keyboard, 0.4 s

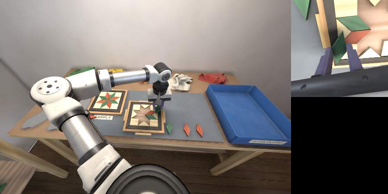R 68 480 401, 1 100 1, -100 1 -7, 28. Base. Camera 545, 0 71 71, 100 0 0

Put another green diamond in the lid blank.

> a47 f9 w8 e7 x4
